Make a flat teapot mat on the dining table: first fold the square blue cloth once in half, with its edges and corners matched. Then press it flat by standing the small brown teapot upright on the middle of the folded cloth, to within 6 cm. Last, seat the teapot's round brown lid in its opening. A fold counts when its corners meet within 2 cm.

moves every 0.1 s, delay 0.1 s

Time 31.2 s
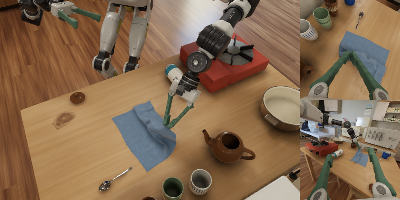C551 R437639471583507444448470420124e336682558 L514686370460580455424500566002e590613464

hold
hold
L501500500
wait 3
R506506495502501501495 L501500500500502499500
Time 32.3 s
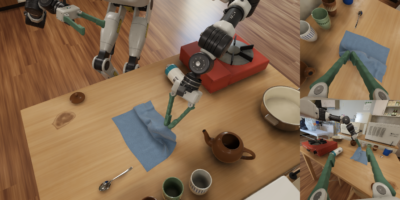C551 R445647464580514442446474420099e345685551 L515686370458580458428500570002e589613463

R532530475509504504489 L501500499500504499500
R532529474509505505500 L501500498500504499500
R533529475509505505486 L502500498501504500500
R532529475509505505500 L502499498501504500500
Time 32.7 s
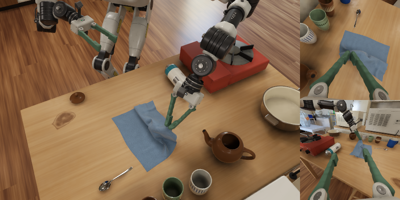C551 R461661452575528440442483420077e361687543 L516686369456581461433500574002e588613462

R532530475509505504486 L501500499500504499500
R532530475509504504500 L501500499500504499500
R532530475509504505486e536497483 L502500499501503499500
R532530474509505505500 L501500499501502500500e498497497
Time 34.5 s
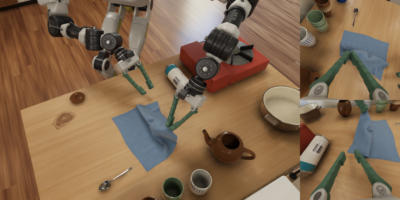C551 R497695422557560444430500428031e389670509 L517686369455582464437500578002e587611460

Re489488485
Re489486484
Re490485484
R501501498501501500500e493486486
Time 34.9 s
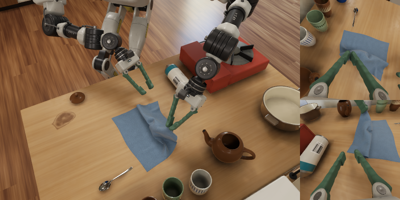C551 R497695422557560444430500428031e384664503 L516686368455582464437500578002e587611460

R503504495501504500500e500489490
R505506491500507500500e507493494
R506508488499509500500
R507510486499510499500
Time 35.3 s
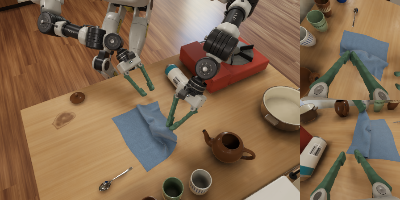C551 R498697420553560440425500434031e387661500 L517686369455582464437500578002e587612460

R507510487499510499500
R506511488500509500500e516492496
R505511491500506500500e513489494
R504511493499504500500e509492496
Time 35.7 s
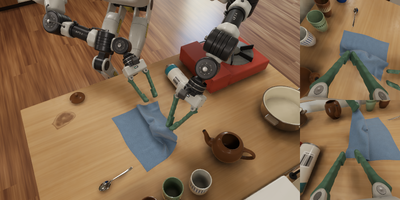C551 R501701414545559433417500444031e393658498 L517686369455582464437500578002e587612460

R502513495e506495498
R502512497e504497498
Re502498499
hold
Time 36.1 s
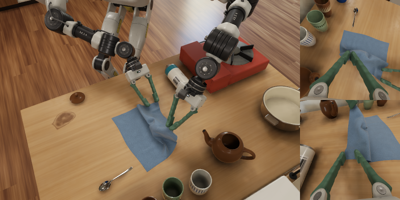C551 R502705412544558432416500446031e395656497 L516686369455582464437500578002e587612460

hold
R499505500
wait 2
Re499495496
R500505500e498490492
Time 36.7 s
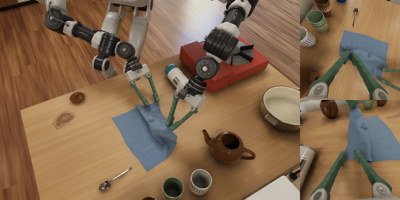C551 R502705412544558432416500446031e395655497 L516686369455582464437500578002e587612460

Re499489491
R500502500
R499496500
R500494497501501500500
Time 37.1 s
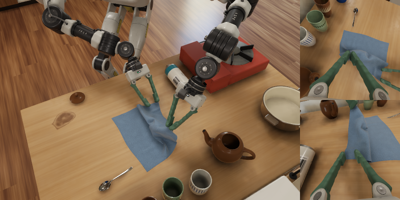C551 R502705412543559432416500446031e394652494 L516686369455582464437500578002e587612460

R501496493501503500500
R502502494500503500500
R501507497
R500507499
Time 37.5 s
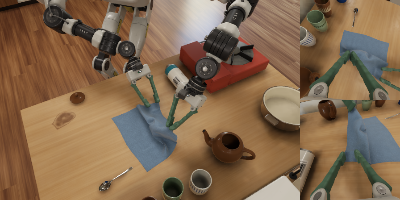C551 R502704410541559431414500449031e397652494 L517686369455582464437500578002e587612460

hold
R500503500
hold
hold
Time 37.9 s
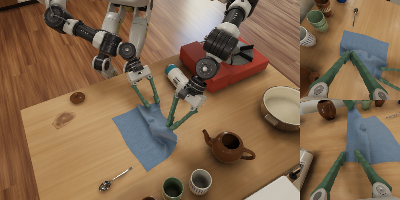C551 R503705410541559430414500449031e397652494 L516686369455582464437500578002e587612460

R498503499501500500494
R497503499501500500490
R497503498500500501490
R496503498500500501490
R497503498500500500492
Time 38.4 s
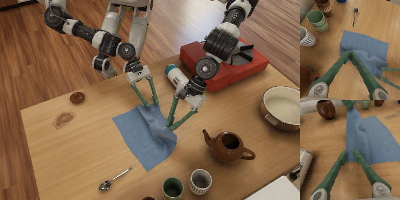C551 R502705409541559430414500449018e397652494 L516686369455582464437500578002e587612460

R496502498500500500491
R496502498
R496502498500500500495
R497502498500500500495
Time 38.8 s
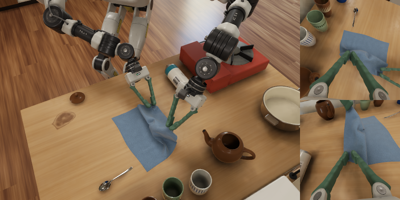C551 R500705408541559430414500449007e395652494 L517686369455582464437500578002e587612460

R497502499
R497502499
R498500499 L501500500
R499493500501499501500e498500501 L504500502500501500500
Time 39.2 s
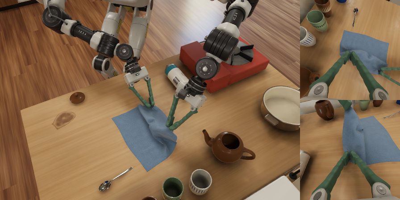C551 R500705408542558430414501449002e395652494 L517686369455582464437500578002e587612461

R500484502 L509499505500503500500
R501477505500498500500 L513498508500504500500
R501475507499497500500 L516498510500504500500
R502474509500495500500 L518499511500504500500
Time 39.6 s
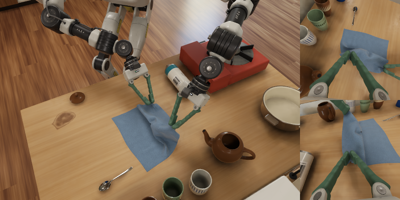C551 R500698409543559432415500447001e392651493 L521685371454582466440500580002e590610464

R502474510500495500500 L519499511500504500500
R501476510500495500500 L518499510500504500500
R501480509500496500500 L515499509501503500500
R501489505 L509500505
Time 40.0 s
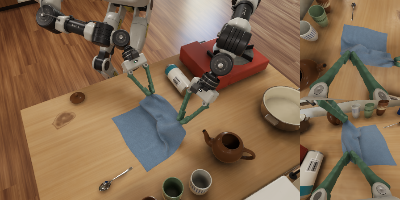C551 R500688414548559434419500441001e389649491 L528685375452582468445500584002e594609468

R500497501 L503500502500501500500
hold
R500500500
hold
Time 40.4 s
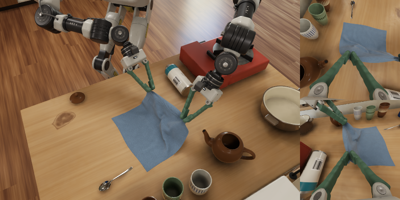C551 R500686414548559435420500441001e389649491 L530685376452582469446500584002e594608468

hold
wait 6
R498497498 L498491499
R494495496 L494483496
R485497491500501500500 L484486489501500498500
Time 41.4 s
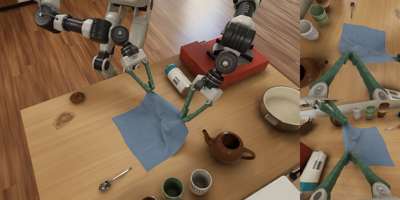C551 R500685414548559435420500441001e388649491 L529681375452582469446500584002e594608468

R476502485500502500500 L474495483502500497500
R472508482500503500500 L470505480503500496500
R473512482500503500500 L471513481502500496500
R477515485500502500500 L475519483
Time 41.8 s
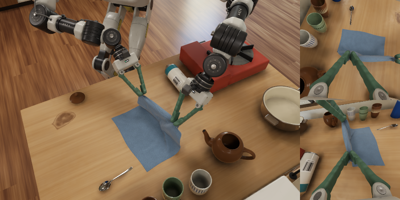C551 R489687407546559433417500444001e381649491 L517682368455585472446500584002e583610456

R479517487500502500500 L478523486500500498500
R481519488500502500500 L479525487
R480520487500502500500e492507504 L479525487501500499500
R483517489500502500500 L482522488
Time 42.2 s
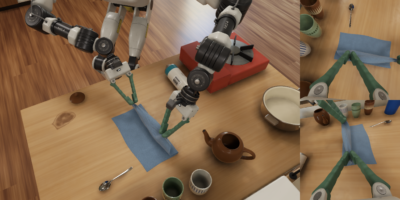C551 R480695402544559432416500446001e377651492 L508693362457586473446500584002e573614449

R486514492500502500500 L486518490500499499500
R492508495 L493510495
hold
L500499500
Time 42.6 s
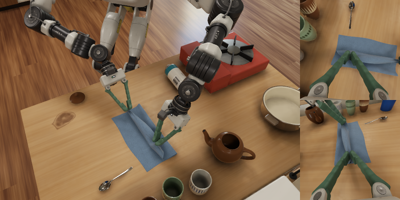C551 R476699399543559431415500447001e375652493 L504698360458587473446500584002e568617446

hold
hold
hold
R499500500502500498500 L499501500502500498500
R498501499503500496500 L498502499503500496500
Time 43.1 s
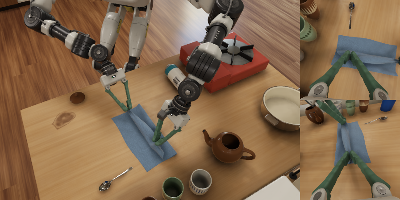C551 R476699399543559432415502448001e375652493 L504698360459587473446500584002e567616446

R496502498504500494500 L497503498503501495500
R496502497504500494500 L497503498503501494500
R497501497504500494500 L498503498504500494500
R497502499504500494500 L498503498504499494500
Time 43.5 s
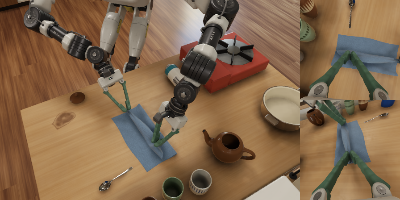C551 R475700398547559435415510448001e374653494 L503699359464591477446500584002e560615441

R496502498504500494500 L497503498504500495500
R496502498504500494500 L497502498503500495500
R497501498503500494500 L497503498503500494500
R497501498503500494500 L498503498503500494500
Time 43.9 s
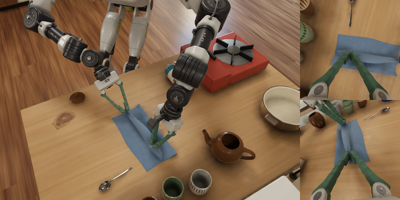C551 R473700398553558438417521449001e372655495 L502700358472594482446500584002e551613437

R497501498504500494500 L497502498504500494500
R497501498504500495500 L497502498504500495500
R497502498504500495500 L497503499503500495500
R497501498503500495500 L498502499502500495500
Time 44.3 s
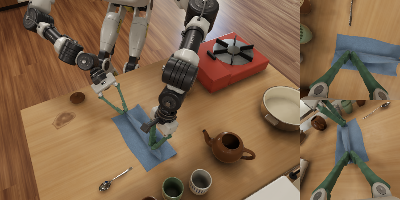C551 R472701397557557441419530450001e372655495 L501701357479597487446499584002e539611434

hold
hold
R500500500
hold
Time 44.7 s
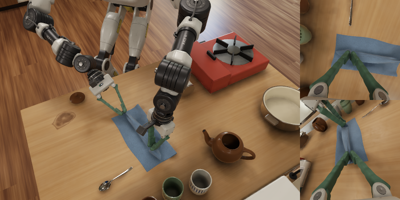C551 R472701396559556442420534451001e371655496 L500701357483598488446500584002e536610433

R500500500500500500519 L500500500501500500514
L500499500
R499498501500500500538 L500498500500500500526
R499497502 L500497500
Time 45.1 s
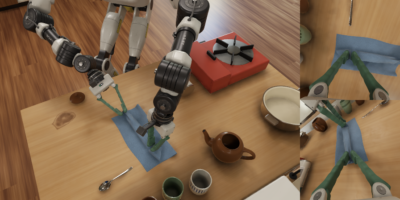C551 R471701397559556442420534451023e371655496 L500701357483598489446500584028e535610433

R499497502 L500497500500500500509
R498495503499500501500 L500495501499500502500
R497493505498500503500 L501492502497500504510
R497489507497500505500 L503489503495500507500
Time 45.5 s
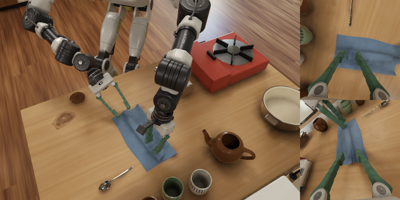C551 R470699398558556441419532450040e369655496 L500699358480597487446500584044e541610434

R498487509496499506500 L502487504494500509516
R499489509496499507500 L503489506494500510500
R501492508496498506496 L503492507494500510521
R504494506496498506500 L504495508493500511500
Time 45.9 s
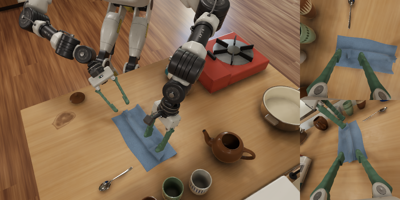C551 R470694401554558439418522448040e366654495 L501694359469593479446500584063e559612441

R505496506496498506493 L505497509493500512521
R507497506495497506500 L505499510493501512500
R507497506495497506500 L504499511493501511520
R507497505496497506500 L505499511493500511500
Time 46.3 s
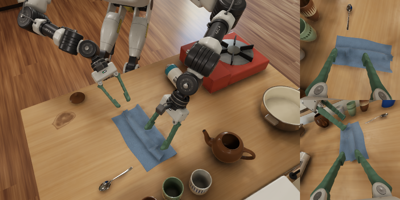C551 R472693404551558437418511444033e367652494 L503693363455584471446500584091e575617451

R506497505496498506497 L505498510493500511514
R506498505496498505500 L504499508494500510500
R504498504497498504500 L503499507495500508500
R502499502
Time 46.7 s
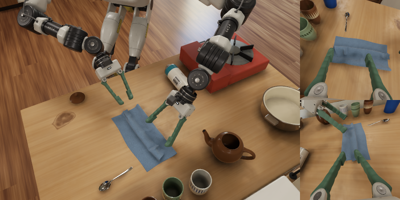C551 R475692406549559435419501441030e368651493 L505693367444574463446500584110e585619461

hold
L500501500
hold
hold
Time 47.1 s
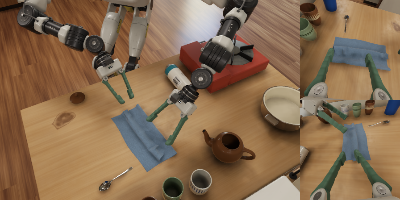C551 R475691406548559435420500440030e368650493 L505692368442572462446500584110e586619462

L500500500
R503504499500500500488 L500503502500500500496
R510510497500501500500 L500509506
R516517495500502500476 L499516509500500500490
R518522493500503500500 L498520510
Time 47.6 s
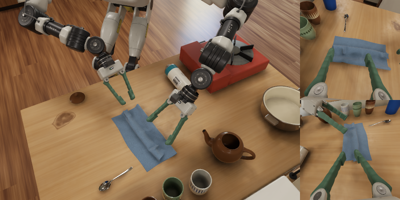C551 R479695405548559435419500441019e373651492 L505696370442572462446500584100e587620463

R514523493 L497521507
R506521494 L495520502
R497515493 L491515495500500500504e491506493
R491507492499500500500 L487507490e488504489
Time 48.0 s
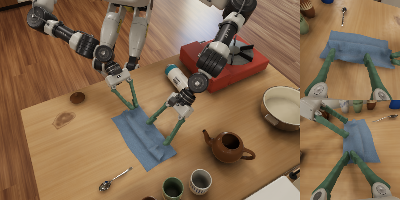C551 R482703402546559434418501443002e379652493 L504704372442572463446500584100e585624462

R486501490 L483501486500500500509e485504487
R483500489 L481500485500500500500
R482499488 L480499483500500500505
R482501489 L480500483
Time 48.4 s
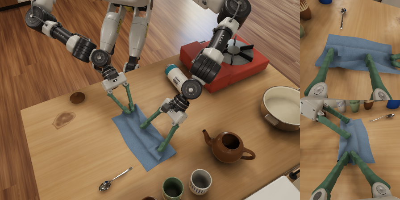C551 R477704398546558433418500443002e375651493 L496704366441572463446500584111e578626456

R482500489 L480499483499500500506
R482500489 L480499484
R481499488 L481499484500500500503
R481499488 L480498483
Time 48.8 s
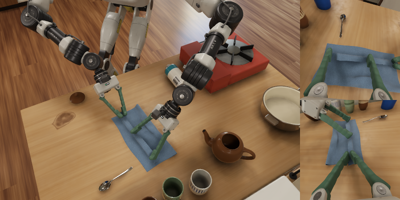C551 R468704393546559433418500443002e371650492 L487704358441572463446500584123e569627450

R482495489 L481494485
R483488492 L484486487
R484479497500501500507 L492477491499498500500
R483472505e479496501 L503468497499496501500
